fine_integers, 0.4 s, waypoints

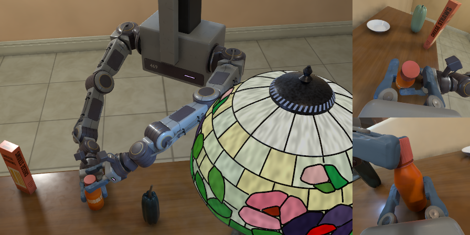R 651 26 47, 74 67 -7, 67 -74 0, 47. L 650 29 120, 53 -71 -46, -80 -60 0, 50. Base. Camera 1141 577 983, -66 -35 -67, -46 89 -1
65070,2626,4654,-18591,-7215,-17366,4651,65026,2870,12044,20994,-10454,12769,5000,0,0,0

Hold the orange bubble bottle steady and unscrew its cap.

65037,2644,4680,-18589,-7247,-17369,3748,65040,2902,12057,21002,-10446,12775,520,-28,28,2
